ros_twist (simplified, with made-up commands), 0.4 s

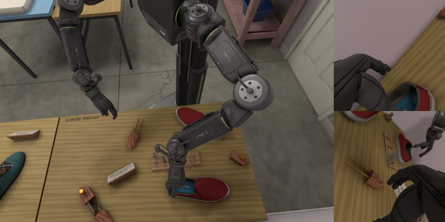R 488 93 154, 19 8 -98, -37 93 0, 67, tips 13 0 104, 20 79 105, 5 80 105, -8 34 56, -17 33 50. L 422 523 123, 1 2 -100, -66 -75 -2, 81, tips 13 10 103, 20 -86 105, 5 -89 106, -8 -33 55, -18 -33 50. Base. Camera 489 624 918, -26 -42 -87, -81 58 -4

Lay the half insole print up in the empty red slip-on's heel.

right_twist: {linear: {x: 0.000, y: 0.000, z: 0.000}, angular: {x: 0.00, y: 0.00, z: 0.00}}
right_gripper: {position: 0.067}
right_thumb: {thumb_x: 0.000, thumb_y: 0.000, thumb_z: 0.000}
right_index: {index_x: 0.000, index_y: 0.000, index_z: 0.000}
right_middle: {middle_x: 0.000, middle_y: 0.000, middle_z: 0.000}
right_ring: {ring_x: 0.000, ring_y: 0.000, ring_z: 0.000}
right_little: {little_x: 0.000, little_y: 0.000, little_z: 0.000}
left_twist: {linear: {x: -0.022, y: 0.001, z: 0.038}, angular: {x: 0.10, y: 0.17, z: 0.01}}
left_gripper: {position: 0.065}
left_thumb: {thumb_x: 0.000, thumb_y: -0.030, thumb_z: 0.003}
left_index: {index_x: 0.000, index_y: 0.031, index_z: 0.002}
left_middle: {middle_x: 0.000, middle_y: 0.027, middle_z: 0.001}
left_ring: {ring_x: 0.000, ring_y: 0.000, ring_z: 0.000}
left_little: {little_x: 0.000, little_y: 0.000, little_z: 0.000}
cmd_vel: {linear: {x: 0.000, y: 0.000}, angular: {z: 0.000}}
